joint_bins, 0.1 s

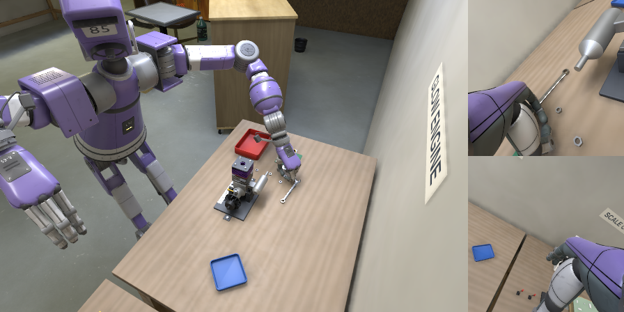R joints 29 113 19 105 106 -71 23, 447 -381 385, 0 0 -100, 100 0 0, 96, tips 15 -12 123, 21 106 124, 4 106 125, -13 107 122. L joints 114 57 -121 91 65 -26 36, 570 280 -3, 0 0 -100, -95 30 0, 0, tips 18 -34 106, 19 -55 108, 6 -45 66, -10 -42 58. Torso joints 442. Base. Camera 876 -425 796, -46 58 -68, 79 61 -1

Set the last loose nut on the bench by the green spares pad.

128 128 128 128 128 128 128 255 128 128 128 128 128 128 128 128 128 128 128 128 128 128 128 128 128 128 128 0 128 129 128 128 127 128 128 128 127 128 128 128 128 128 128 128
